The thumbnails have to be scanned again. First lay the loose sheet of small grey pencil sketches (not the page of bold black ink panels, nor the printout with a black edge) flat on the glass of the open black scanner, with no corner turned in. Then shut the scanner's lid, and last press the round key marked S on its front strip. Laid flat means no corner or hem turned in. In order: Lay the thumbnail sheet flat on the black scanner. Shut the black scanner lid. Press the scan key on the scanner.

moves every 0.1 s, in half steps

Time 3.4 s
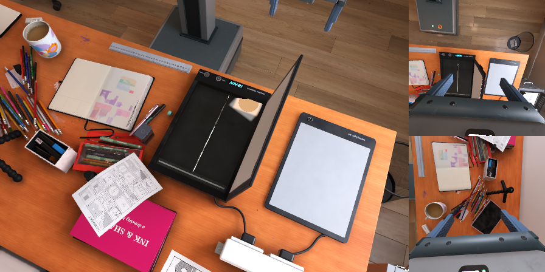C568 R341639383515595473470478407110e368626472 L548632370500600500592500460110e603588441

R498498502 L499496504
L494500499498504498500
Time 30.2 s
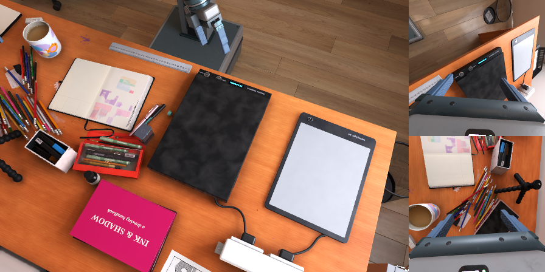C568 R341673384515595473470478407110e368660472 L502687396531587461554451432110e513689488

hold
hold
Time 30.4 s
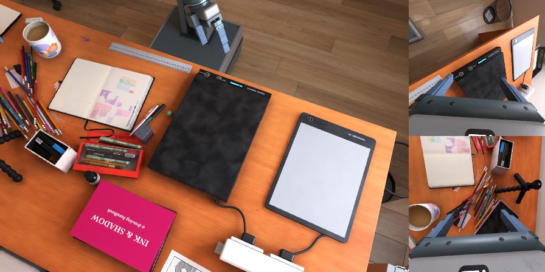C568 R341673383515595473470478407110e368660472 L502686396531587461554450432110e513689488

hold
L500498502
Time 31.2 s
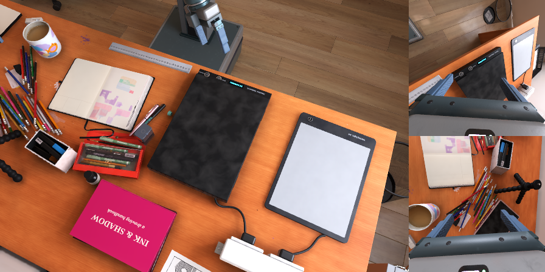C568 R341673383515595473470478407110e368660472 L502686397531587461554450432110e513689488

hold
hold
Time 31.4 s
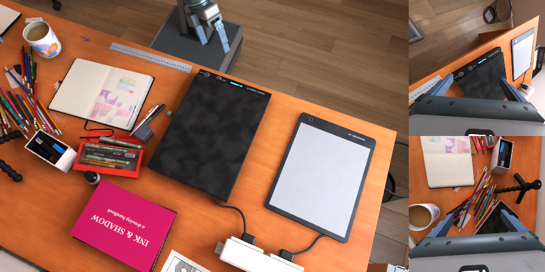C568 R341673383515595473470478407110e368660472 L502686397531587461554450432110e513689488

hold
hold
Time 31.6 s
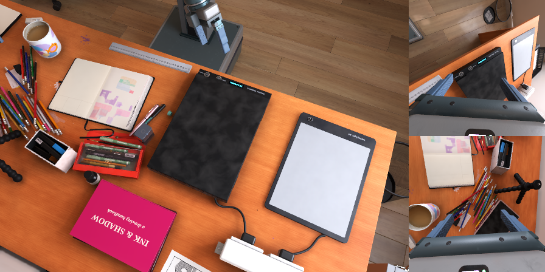C568 R341673383515595473470478407110e368660472 L502686397531587461554450432110e513689488

hold
hold
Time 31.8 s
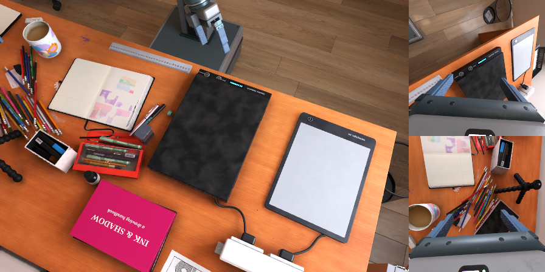C568 R341673383515595473470478407110e368660472 L502686397531587461554450432110e513689488

hold
hold
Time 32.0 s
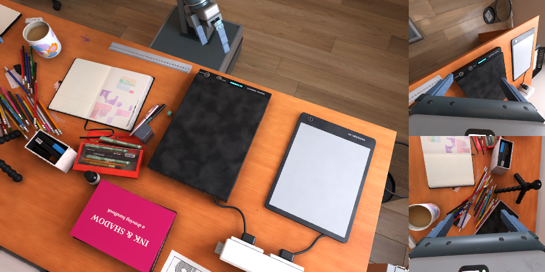C568 R341673383515595473470478407110e368660472 L502686397531587461554450432110e513689488

hold
hold
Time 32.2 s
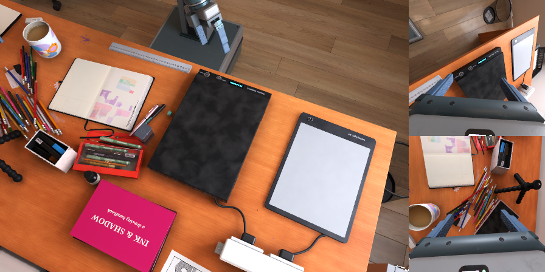C568 R341673383515595473470478407110e368660472 L502686397531587461554450432110e513689488

hold
hold
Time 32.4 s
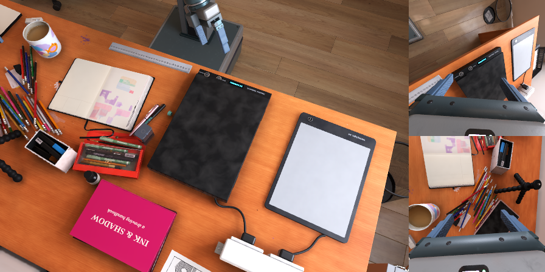C568 R341673383515595473470478407110e368660472 L502686397531587461554450432110e513689488

hold
hold
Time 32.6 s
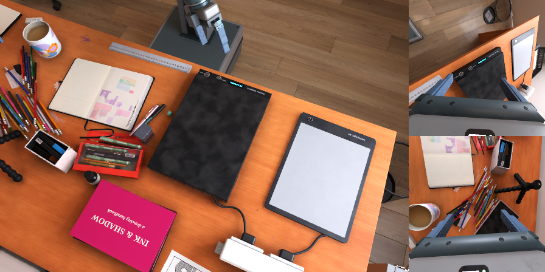C568 R341673383515595473470478407110e368660472 L502686397531587461554450432110e513689488

hold
hold
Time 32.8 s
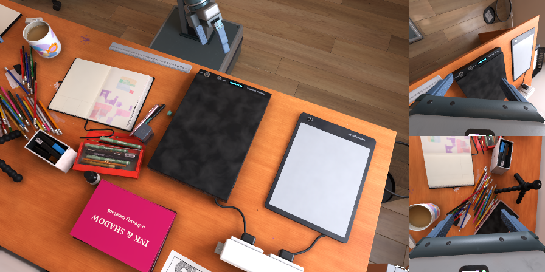C568 R341673383515595473470478407110e368660472 L502686397531587461554450432110e513689488

hold
hold
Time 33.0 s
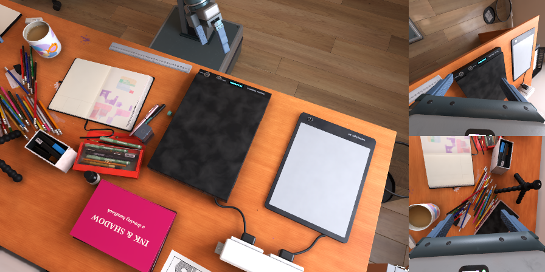C568 R341673383515595473470478407110e368660472 L502686397531587461554450432110e513689488

hold
hold
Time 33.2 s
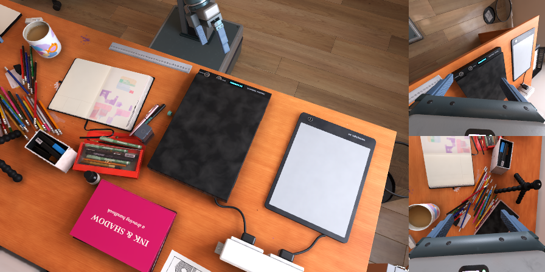C568 R341673383515595473470478407110e368660472 L502686397531587461554450432110e513689488

hold
hold
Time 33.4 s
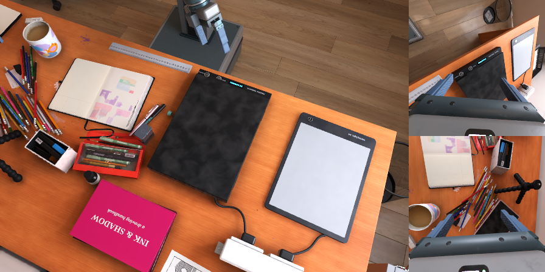C568 R341673383515595473470478407110e368660472 L502686397531587461554450432110e513689488

hold
hold
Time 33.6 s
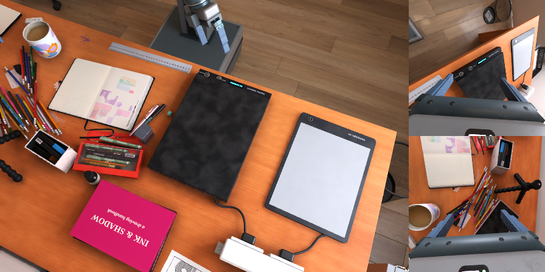C568 R341673383515595473470478407110e368660472 L502686397531587461554450432110e513689488

hold
hold
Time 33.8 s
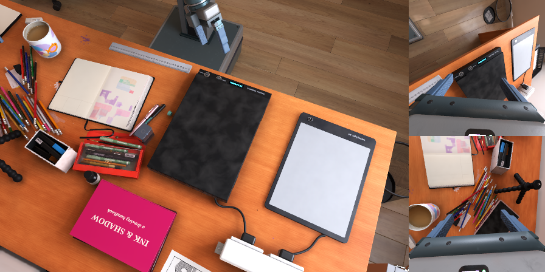C568 R341673383515595473470478407110e368660472 L502686397531587461554450432110e513689488

hold
hold
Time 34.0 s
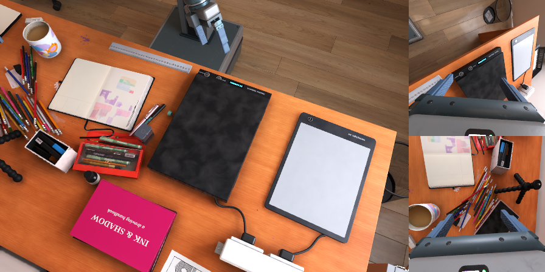C568 R341673383515595473470478407110e368660472 L502686397531587461554450432110e513689488

hold
hold
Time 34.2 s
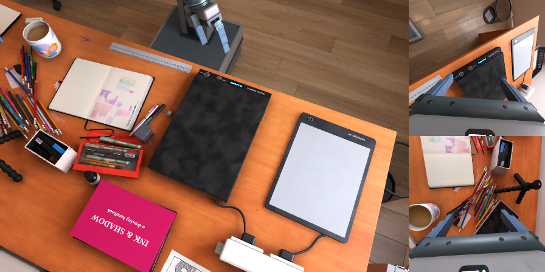C568 R341673383515595473470478407110e368660472 L502686397531587461554450432110e513689488

hold
hold
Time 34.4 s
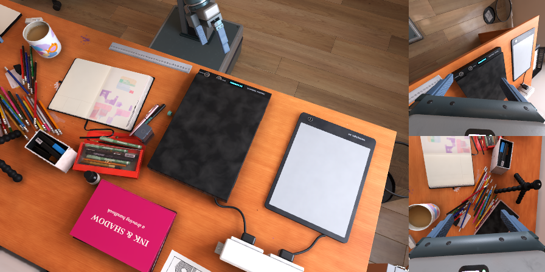C568 R341673383515595473470478407110e368660472 L502686397531587461554450432110e513689488

hold
hold
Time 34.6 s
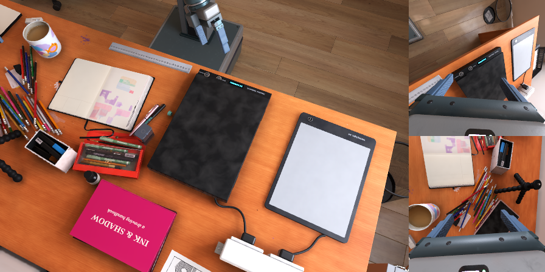C568 R341673383515595473470478407110e368660472 L502686397531587461554450432110e513689488

hold
hold
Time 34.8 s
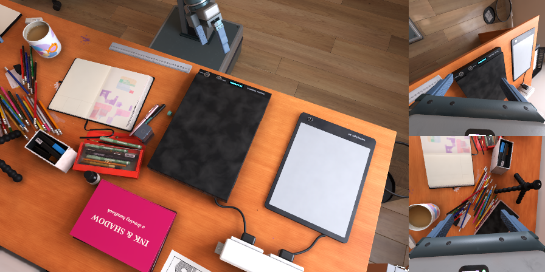C568 R341673383515595473470478407110e368660472 L502686397531587461554450432110e513689488

hold
hold
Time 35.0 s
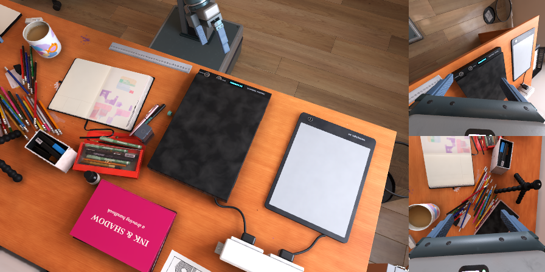C568 R341673383515595473470478407110e368660472 L502686397531587461554450432110e513689488

hold
hold
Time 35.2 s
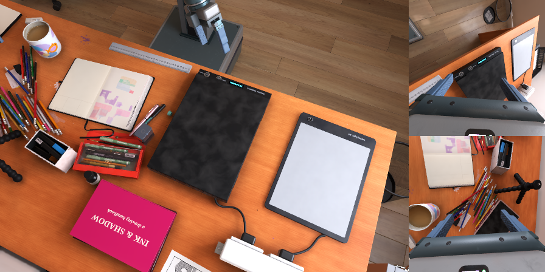C568 R341673383515595473470478407110e368660472 L502686397531587461554450432110e513689488

hold
hold
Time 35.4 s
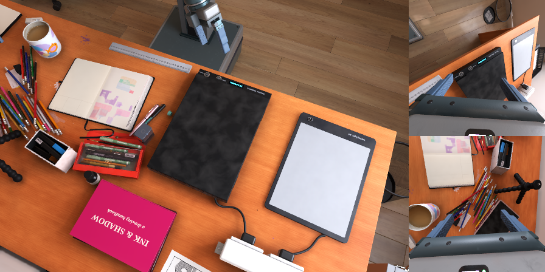C568 R341673383515595473470478407110e368660472 L502686397531587461554450432110e513689488

hold
hold
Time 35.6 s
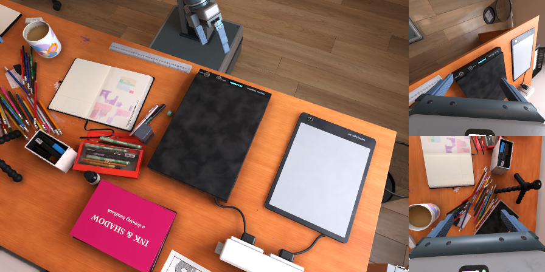C568 R341673383515595473470478407110e368660472 L502686397531587461554450432110e513689488

hold
hold
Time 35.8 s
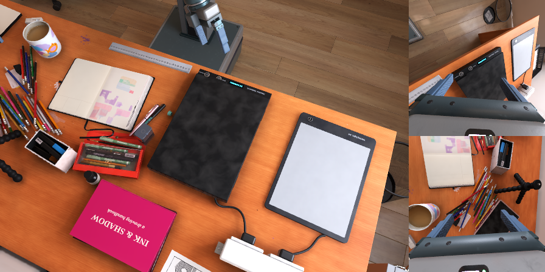C568 R341673383515595473470478407110e368660472 L502686397531587461554450432110e513689488

hold
hold
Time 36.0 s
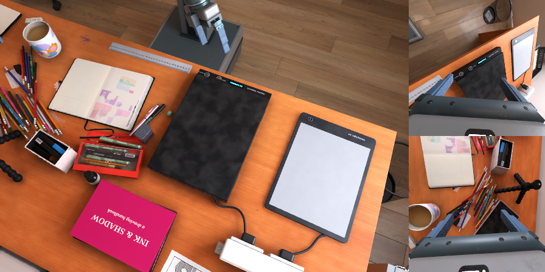C568 R341673383515595473470478407110e368660472 L502686397531587461554450432110e513689488

hold
hold
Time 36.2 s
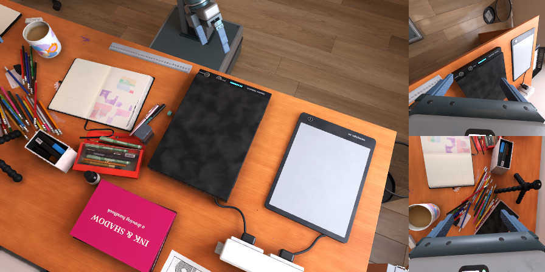C568 R341673383515595473470478407110e368660472 L502686397531587461554450432110e513689488

hold
hold
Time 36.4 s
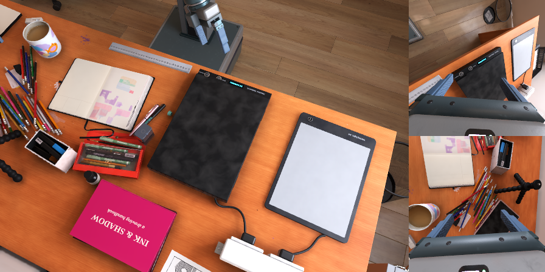C568 R341673383515595473470478407110e368660472 L502686397531587461554450432110e513689488

hold
hold
